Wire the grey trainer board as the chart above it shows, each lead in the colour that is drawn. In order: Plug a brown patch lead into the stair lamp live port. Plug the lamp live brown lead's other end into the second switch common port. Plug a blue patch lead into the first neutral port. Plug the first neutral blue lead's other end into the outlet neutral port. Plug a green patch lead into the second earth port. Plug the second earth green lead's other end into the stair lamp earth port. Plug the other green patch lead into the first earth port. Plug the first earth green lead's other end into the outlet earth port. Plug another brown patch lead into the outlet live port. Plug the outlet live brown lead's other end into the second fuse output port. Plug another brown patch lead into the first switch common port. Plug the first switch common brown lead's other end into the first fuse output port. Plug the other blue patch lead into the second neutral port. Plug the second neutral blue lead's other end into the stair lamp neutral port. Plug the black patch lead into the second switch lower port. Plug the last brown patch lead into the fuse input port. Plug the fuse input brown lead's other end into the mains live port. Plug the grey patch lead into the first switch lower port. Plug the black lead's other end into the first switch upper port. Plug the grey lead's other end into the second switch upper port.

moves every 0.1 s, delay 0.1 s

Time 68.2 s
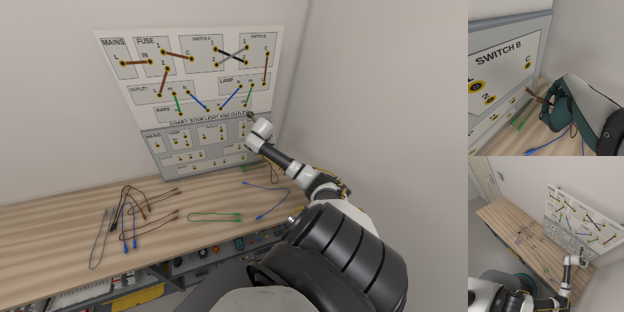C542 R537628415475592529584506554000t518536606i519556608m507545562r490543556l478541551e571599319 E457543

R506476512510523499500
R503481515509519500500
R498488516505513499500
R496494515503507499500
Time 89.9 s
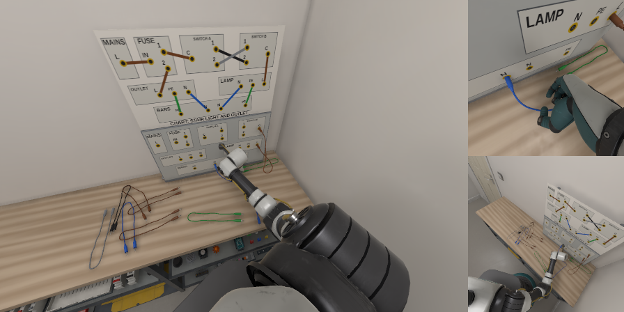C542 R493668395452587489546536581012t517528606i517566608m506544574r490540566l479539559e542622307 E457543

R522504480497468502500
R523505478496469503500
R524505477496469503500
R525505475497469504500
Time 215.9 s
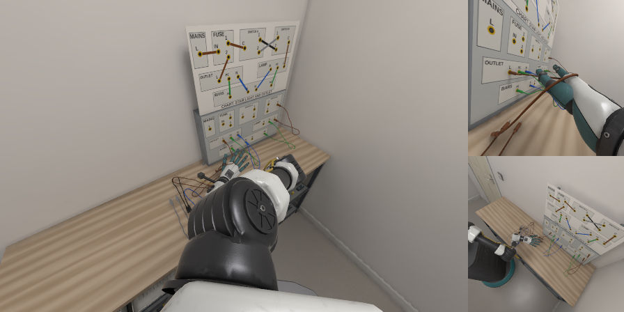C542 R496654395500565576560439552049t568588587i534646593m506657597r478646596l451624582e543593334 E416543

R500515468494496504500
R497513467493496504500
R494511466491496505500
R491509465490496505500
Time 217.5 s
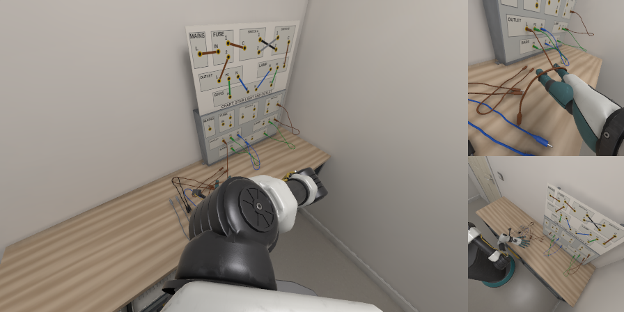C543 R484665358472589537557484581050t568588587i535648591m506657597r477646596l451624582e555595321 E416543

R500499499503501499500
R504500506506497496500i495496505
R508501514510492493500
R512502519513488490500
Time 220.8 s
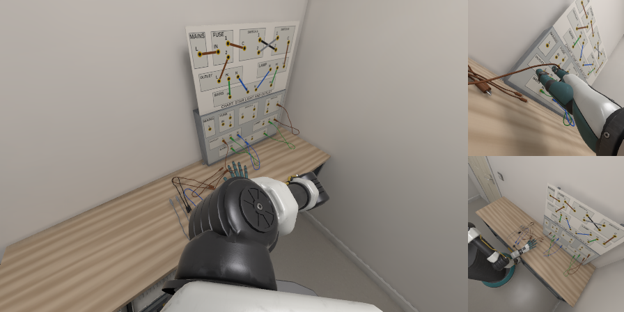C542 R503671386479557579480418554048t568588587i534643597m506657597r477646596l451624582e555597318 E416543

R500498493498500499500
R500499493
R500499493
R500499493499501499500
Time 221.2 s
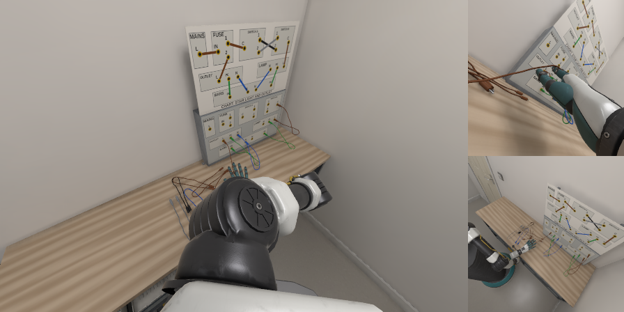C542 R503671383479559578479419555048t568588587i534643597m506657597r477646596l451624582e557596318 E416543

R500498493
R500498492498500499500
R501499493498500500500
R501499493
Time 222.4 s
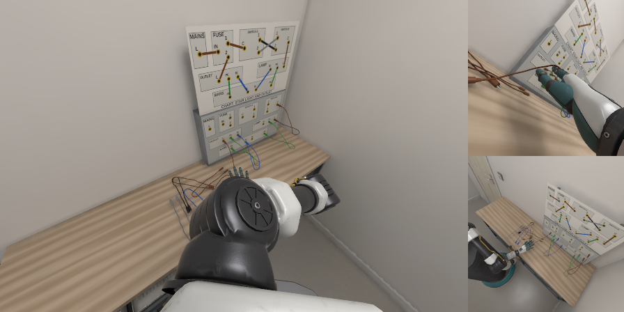C542 R505672376481563575478423560048t568588587i534643597m506657597r477646596l451624582e560595315 E416543

R500499493498501499500
R500499492
R500499492
R500499493499500500500
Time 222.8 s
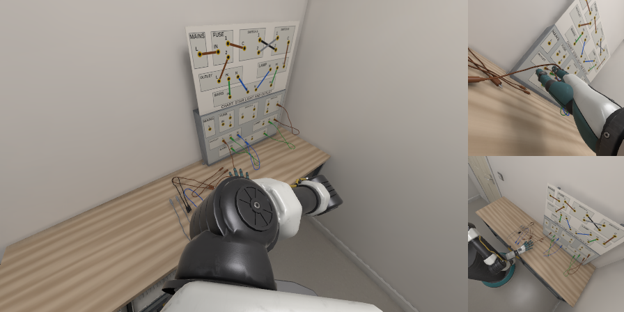C542 R505672374482565574478424561048t568588587i534643597m506657597r477646596l451624582e561594313 E416543

R500499493
R500499493498500499500
R500499493
R500499493498500499500
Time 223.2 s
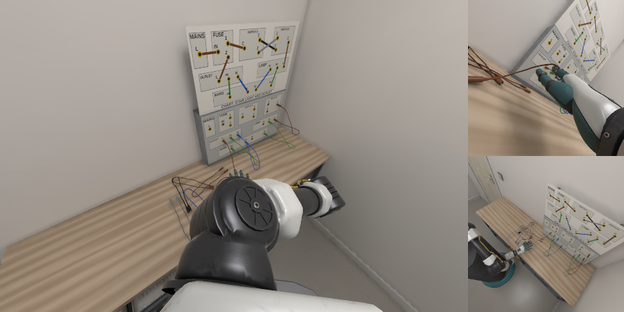C542 R506673371483566573478425563048t568588587i534643597m506657597r477646596l451624582e562594312 E416543

R500499493
R500499493499501500500
R500499493499501500500
R500499493
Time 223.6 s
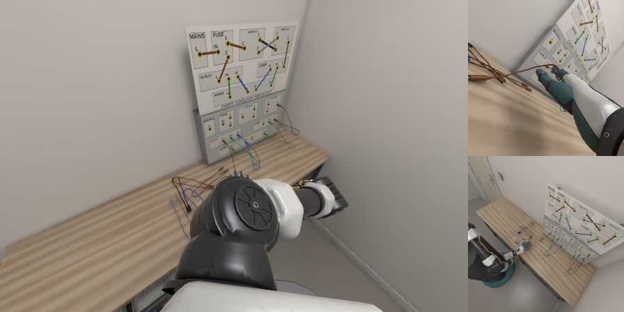C542 R506673369483568572478426564048t568588587i534643597m506657597r477646596l451624582e563594311 E416543

R500499493499500499500
R500499493499500499500
R500499492498500499500
R501499492
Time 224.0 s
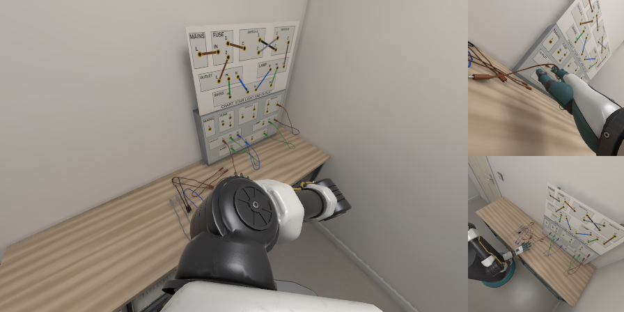C542 R506673366484569571478428565048t568588587i534643597m506657597r477646596l451624582e564594309 E416543

R501499493
R501499493499500500500
R500499493498501499500
R500499493
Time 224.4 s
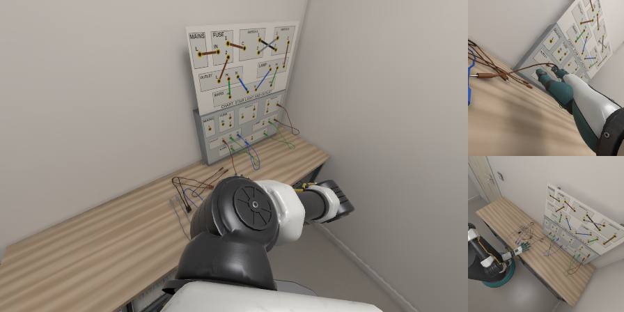C542 R507673364485570570478429567048t568588587i534643597m506657597r477646596l451624582e565593308 E416543

R499499493
R500499493499500500500
R500499493
R500499493498500500500
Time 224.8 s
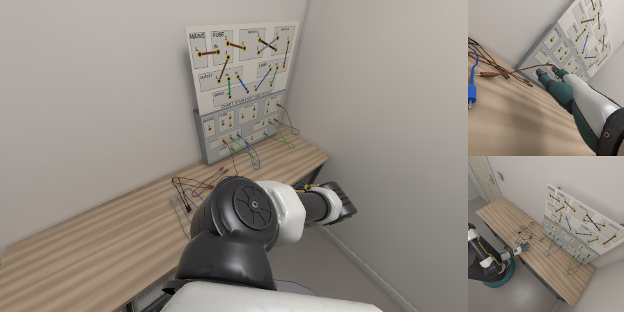C542 R507674361486571569478430568048t568588587i534643597m506657597r477646596l451624582e566593306 E416543

R500499493
R500499494499500499500
hold
hold
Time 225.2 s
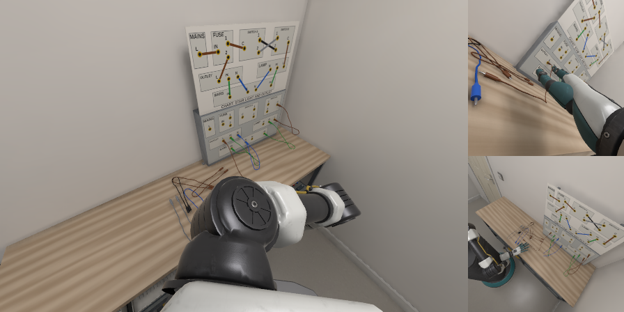C542 R508674359486573567478431569048t568588587i534643597m506657597r477646596l451624582e566593305 E416543

hold
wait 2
R499499498
hold
hold
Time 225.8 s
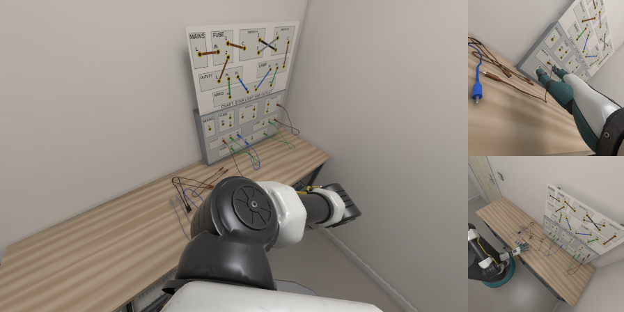C542 R508674359486573567477432569048t568588587i534643597m506657597r477646596l451624582e567593305 E416543

hold
Rt501499501i500502498r500502497
Rt506484510i495495506m499485515r500498502
Rt499452529i488481518m498437529r503464523l502489511
Rt471422537i485473523m499398504r509416516l515448522
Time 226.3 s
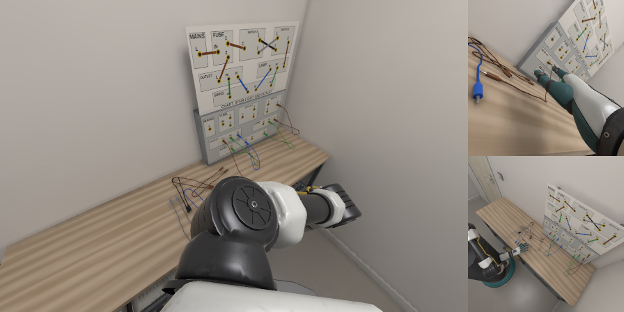C542 R508674359486573567477432569050t572580592i531642599m505649607r478644599l451623582e567593305 E416543

Rt447422528i487473519m501406467r512400476l526420498
Rt451447512i492478512m502447450r509431451l524430467
Rt472469498r504474457
Rt489481496l507496476
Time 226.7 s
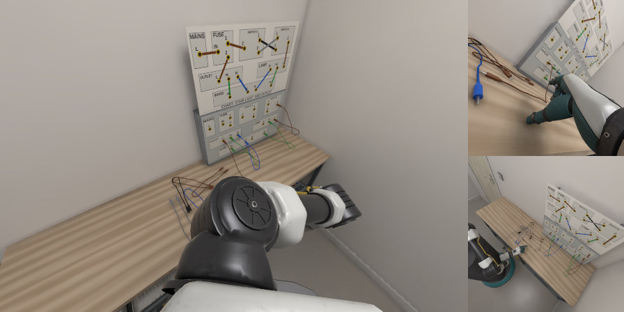C542 R508674359486573567478432569059t527503627i516610622m506544582r490541579l477540575e567593305 E416543

R501501500t489481495m500500496r500499493l501500493
R499499500499501500500t490499498i500492502m500500498r500501495l500500496
R493495500499503503500t492504497i500488501r500501496
R485487501498505506500t494507495i500488501
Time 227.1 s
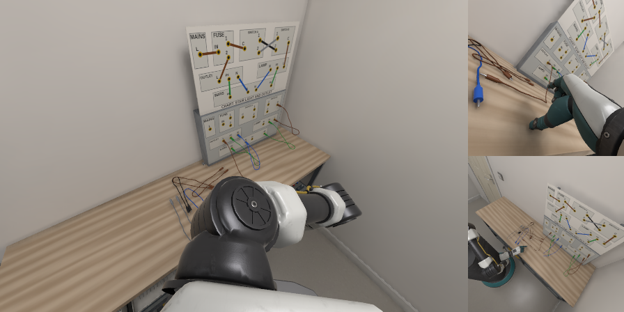C542 R508673359486573566479432571058t518499625i515599626m506544575r490540567l479539561e567592305 E416543

R474477501497507510500t499510491
R468470501496508512500t501512483i500492490
R465468500495509513500t501510486i500491486l501500500
R467469500495509513500t501511490i501490483
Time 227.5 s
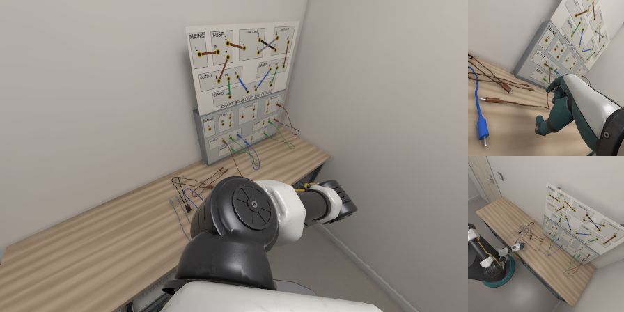C542 R498665359482574564494434575037t517513613i515585622m506544574r490540566l478539560e565592307 E416543

R471472499495508512500t500511496i501491489
R478478499496506509500t501512499i501490495
R487487499498503505500t500505500i501490499
R495495499t501504500i501495500
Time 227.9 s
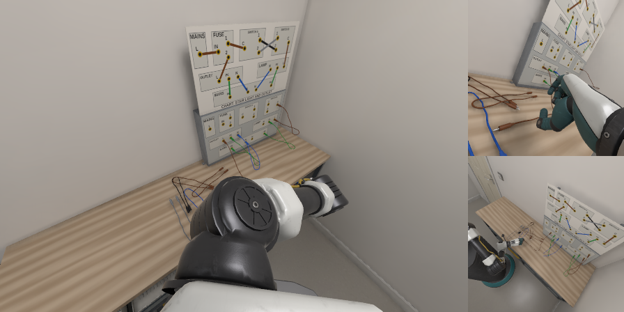C542 R488656359478576561511439579018t517526606i517573608m506544574r490540566l479539560e563593312 E416543

Ri500495500
Rt500497499i501496498m500500499l500500499
Rt499497500i500497500m501500500l500500499
Rt500500499i501497499 B499499497
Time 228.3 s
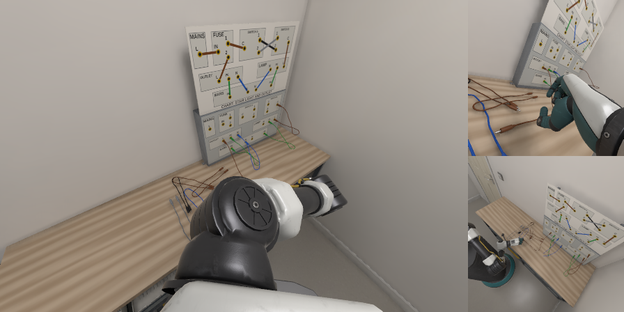C542 R488656359477575562512439579014t517526606i517567607m506544574r490540566l479539559e562593313 E416543

Rt501511496i502490496m500500498r500500498l500500498 B496495488
Rt500502500i500498500m499500500r499500500l500500501 B492489473
Rt501507498i501493498m500500498r500500498l500500499 B487483457
Rt500497502i499506503m500500501r500500501l500500501 B483478444
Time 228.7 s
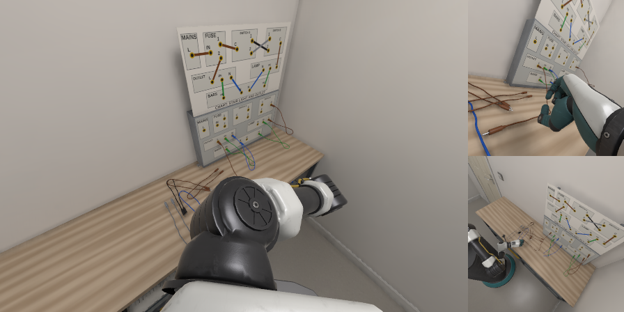C542 R489656360477575562511439578006t518531605i519561606m506543573r490540565l479539559e562593314 E416543

Rm500500501 B479474435
Ri499506502 B477472428
B476471425
B477472426
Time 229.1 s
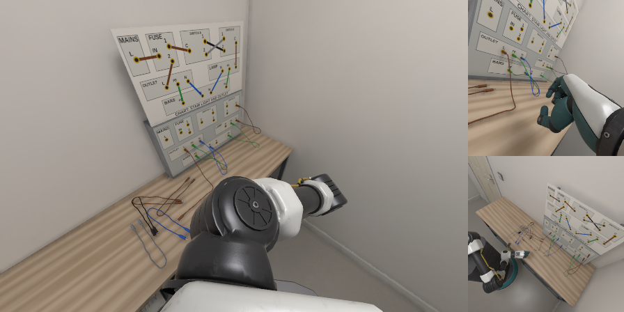C543 R488656359477576561511439579010t518529606i518565608m506543574r490540566l478539559e559593313 E416543

B477473428
B480476437
B484480448
B489485462
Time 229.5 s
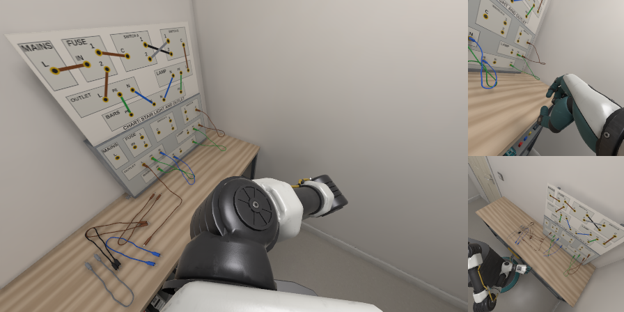C543 R488656359477575562511439579011t518529606i518566608m506543574r490540566l478539559e559593312 E416543

B493491477
hold
hold
hold
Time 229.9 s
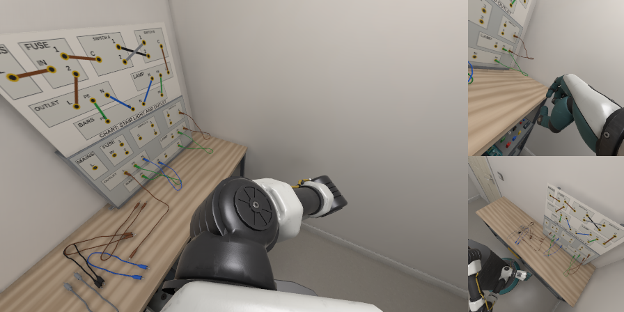C543 R487656358477575562511439579011t518529606i518566608m506543574r490540566l478539559e562593311 E416543

hold
hold
hold
E512500
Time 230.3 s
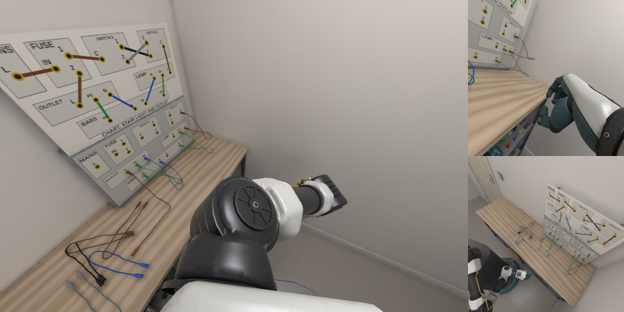C542 R488656359477575562511439579011t518529606i518566608m506543574r490540566l478539559e563593313 E416543

E535500
E559500
E569500
E555500
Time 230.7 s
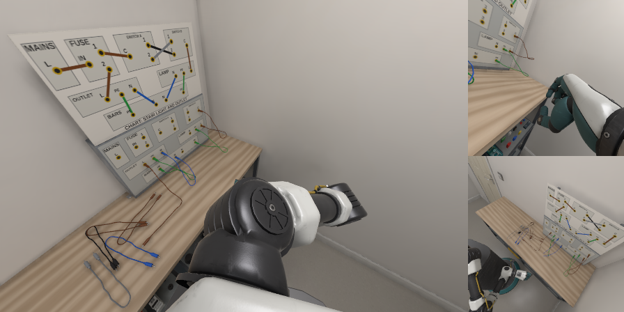C542 R507656360486575564523439576011t518529606i518566608m506543574r490540566l478539559e574593303 E424543

hold
hold
hold
hold
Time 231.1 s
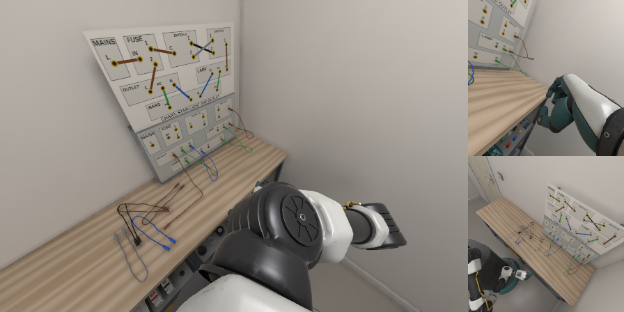C542 R526656358496575566534439572011t518529606i518566608m506543574r490540566l478539559e584593291 E433543

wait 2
R487501498496497499500
R474504496492494499500
R456507493487488499500
R445508491484484498500
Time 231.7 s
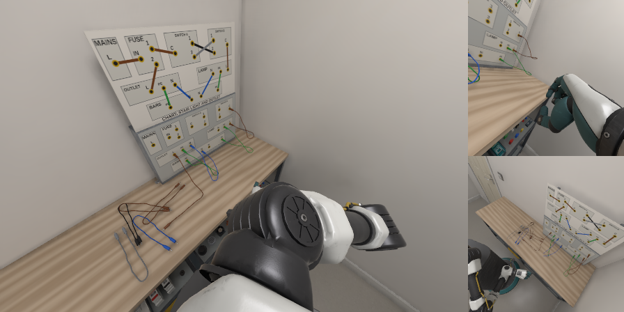C542 R522657357495578562531442575011t518529606i518566608m506543574r490540566l478539559e583594291 E433543

R437508489482481498500
R434509488482479499500
R433510487482478500500
R434510486482477501500
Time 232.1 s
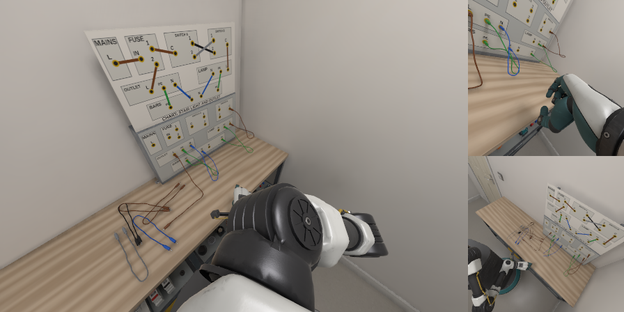C542 R500661353485590541511460591011t518529606i518566608m506543574r490540566l478539559e577603290 E433543

R433510485483476502500
R435511485484475503500
R435512484485475504500
R434512483485474504500
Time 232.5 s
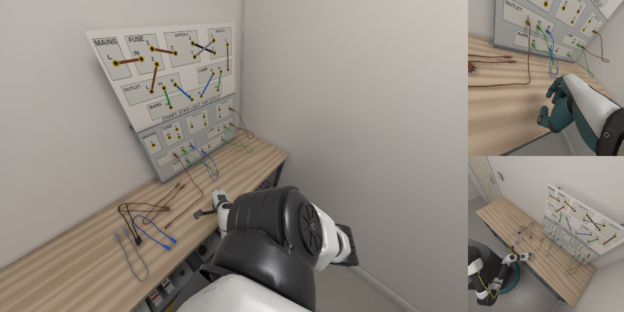C542 R475666346474596514483481597011t518529606i518566608m506543574r490540566l478539559e567614288 E433543

R434513482486474505500
R435513482486474506500
R436514483487474507500
R437514483488474508500
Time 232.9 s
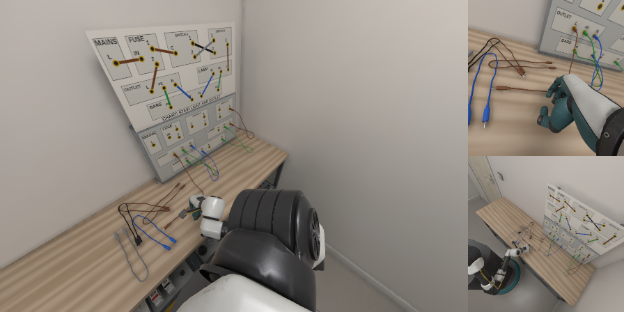C542 R450671339468594487452496588011t518529606i518566608m506543574r490540566l478539559e551625289 E433543

R442513484489476508500
R449512486491479507500
R465515491494484505500
R480519495496489504500
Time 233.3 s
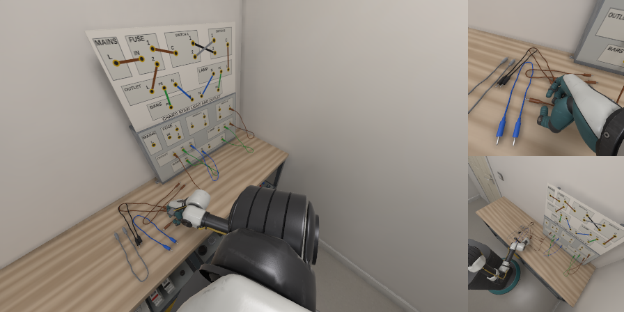C542 R428675332466587464427500569011t518529606i518566608m506543574r490540566l478539559e533630294 E433543

R493516498
hold
hold
hold
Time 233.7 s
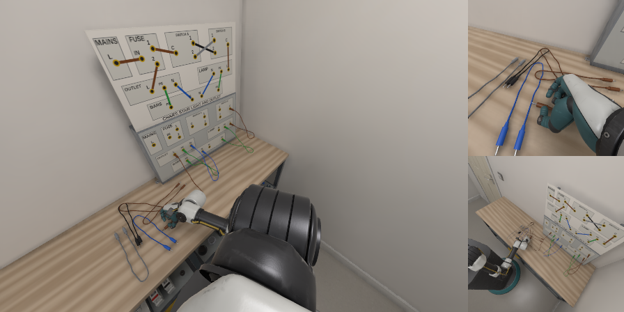C542 R423680331467584458421500561011t518529606i518566608m506543574r490540566l478539559e527631295 E433543

hold
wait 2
R501500499
hold
hold
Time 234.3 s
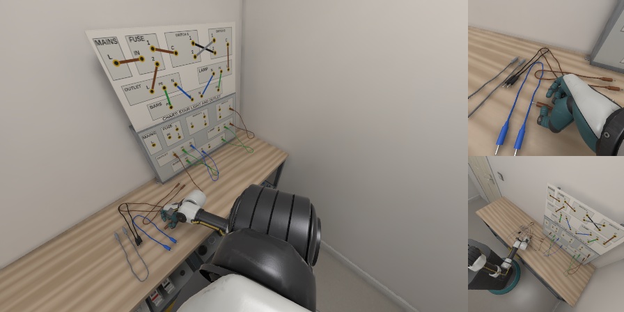C542 R423681331467584458421500561011t518529606i518566608m506543574r490540566l478539559e527631295 E433543

hold
R499504499500499499500
R498510500500498499500
R498512500
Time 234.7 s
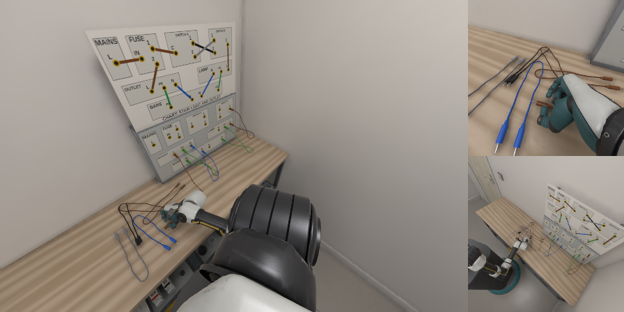C542 R424682331468584457421500561011t518529606i518566608m506543574r490540566l478539559e527631295 E433543

R499511500
R500507499
R500504499t500505500i500495500
R499502499
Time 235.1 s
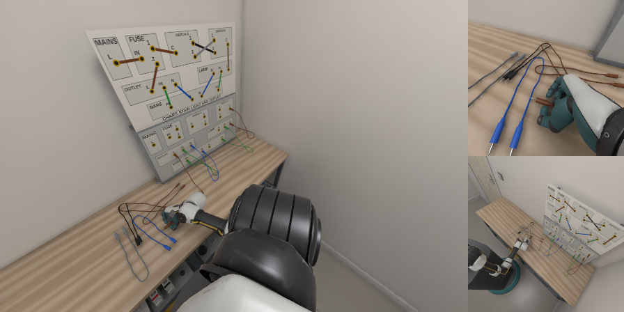C542 R423686331468584457420500560011t518529606i518566608m506543574r490540566l478539559e525631295 E433543

R500503499
Ri501495500
hold
Rt499501501i500496501
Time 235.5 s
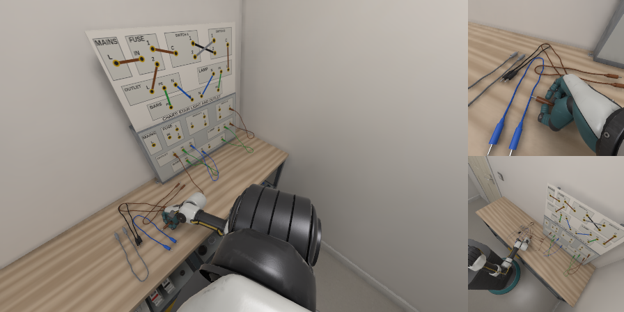C542 R423686331468584457420500560003t518534606i518560607m506543574r490540566l478539559e525631295 E433543

Rt499502501i500496501
Rt499501499i500497499
Rt501509495i502490495m500500498r500500498l501500498
R501499498t501517490i503484490m500500497r500500497
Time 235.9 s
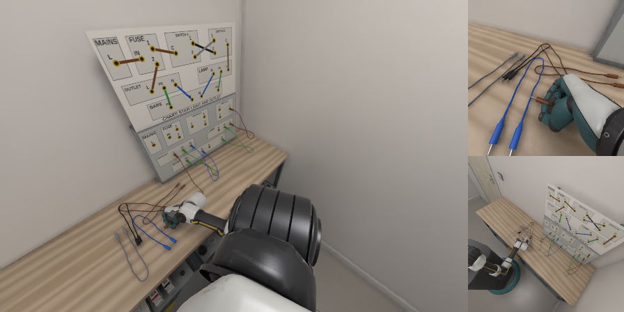C542 R423686331468584457420500560001t518534606i519557608m506543574r490540566l478539559e525631295 E433543

R500494498t502518489i504483489m500500497l501501497
R500487498t502518490m500500497r500500497
R499482499t501514492i502486492m500500497r500500497l501501498
R500485499t501510495i502490495m500500497l500500498
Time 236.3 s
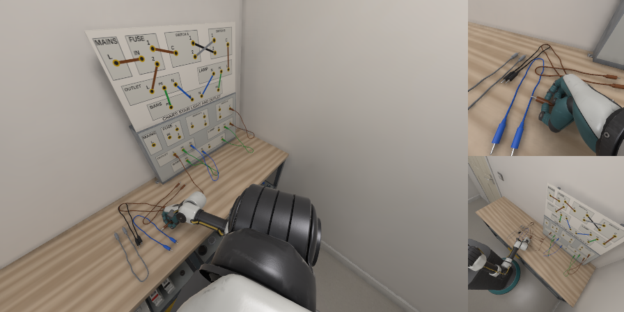C542 R423683331468584457420500560000t518536606i519556607m506543570r490540562l479540556e526631295 E433543

Rt500508496i501492496m500500497r500500497l500500498
Rm500500497l500500498
Rm500500497r500501497l500501498
hold
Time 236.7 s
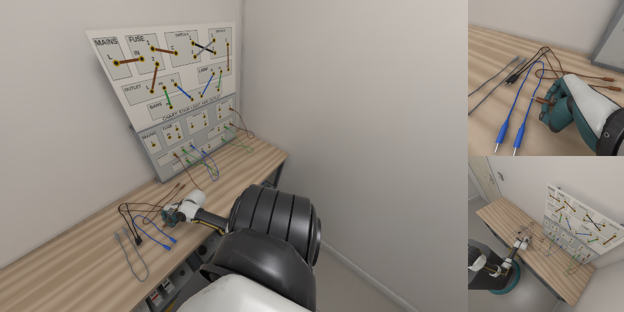C542 R423681331468585457420500560000t518535606i519556608m506544566r490540559l479540554e527631296 E433543

Rt501508496m500501497r500501498l500501498
hold
R499498500
Rm500501499r500501499l500501499
hold
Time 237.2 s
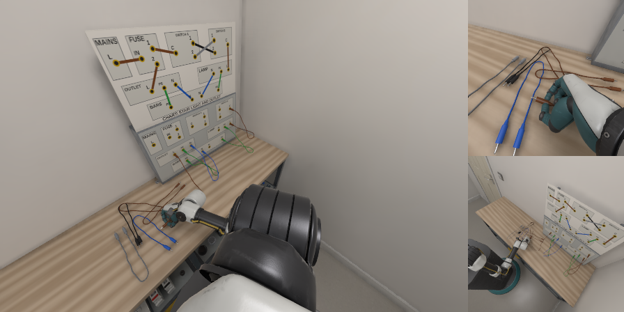C542 R423681331468585457420500560000t518535606i519556608m506545563r490541557l478541551e527631296 E433543

R499499499
Rr499501499
hold
R501493501500502499500
R502483505500505498500
R506470515501511496500
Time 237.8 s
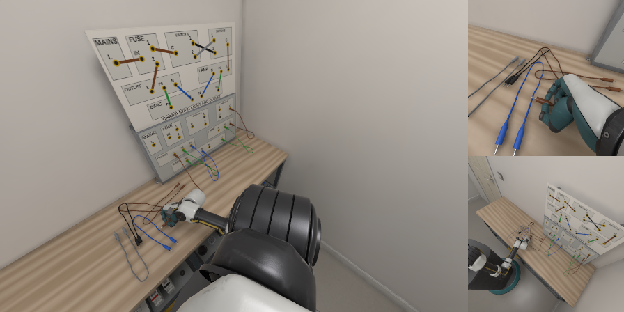C542 R423680331468585457421501561000t518535606i519556608m506545562r490542556l478542551e527631296 E433543

R509462527501517494500
R512456536501523494500t501509495i502491495r500501500
R513453540501526494500t501511494i502489494
R514453540502528495500t502513493i503488493
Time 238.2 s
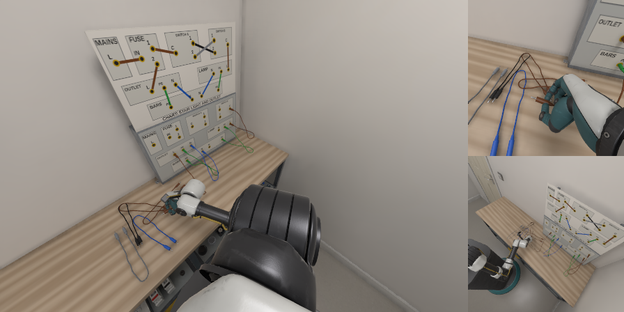C542 R427666342465587466437505578000t518535606i519556608m506545562r490543556l478542551e530629301 E433543

R514453539503529495500t502515491i503486491
R514456539504530496500t502517490i503485490
R512459540504531497500t502518489i504483488
R510465542504531498500
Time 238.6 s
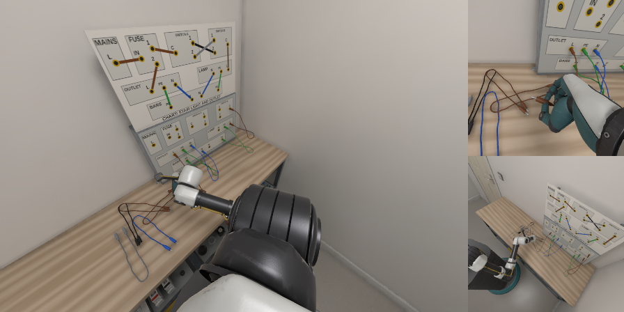C542 R432649358460590483471505595000t518536606i519556608m506545562r490543556l478542551e531625309 E433543

R508470544504530499500
R506474548503530499500
R505478551503530500500
R504479553502531501500
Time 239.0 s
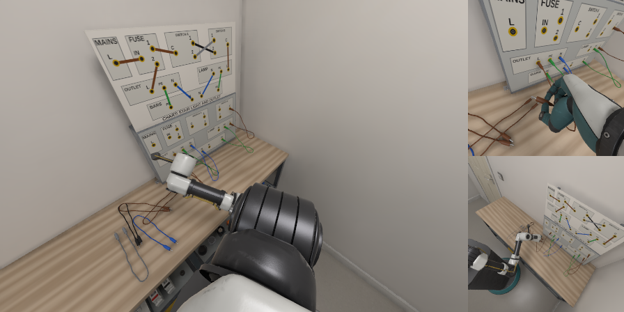C542 R435638376458591503510501600000t518536606i519556608m506545562r490543556l478542551e523623315 E433543

R505479552502530501500
R507478552502530502500
R508478551502529503500
R506480548502527503500
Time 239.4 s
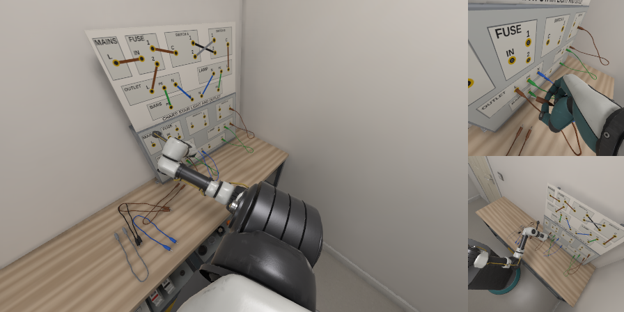C542 R438631397461590521547500588000t518536606i519556608m506545562r490543556l478542551e510619322 E433543

R501482542502522503500
R496487533501516502500
R491493522501509501500
R490497512
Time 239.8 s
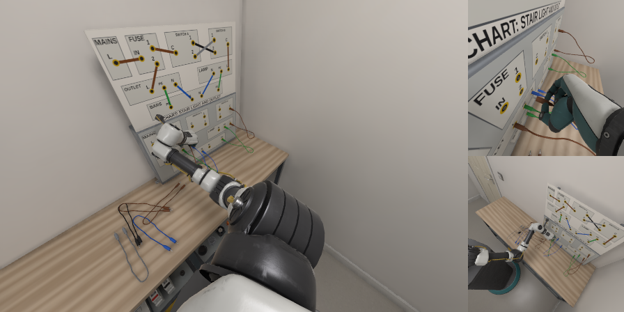C542 R438625413465588532569501573000t518536606i519556608m506545562r490543556l478542551e496612327 E433543

Rt501514492i503486491
Rt501510495i502490494m500500499r500501499
Rt501508496i502492495
hold
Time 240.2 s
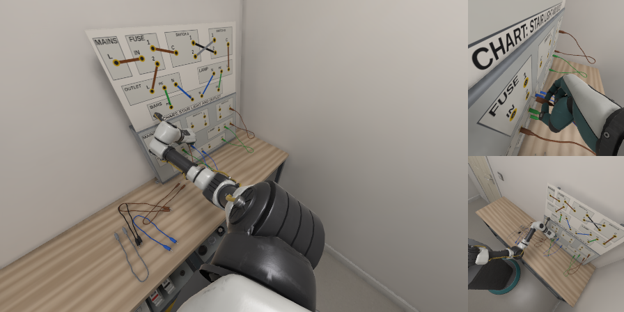C542 R436625415466588533570500571000t518536606i519556608m506545562r490544556l478542551e491609328 E433543

Rm500500501
hold
R501497498
hold
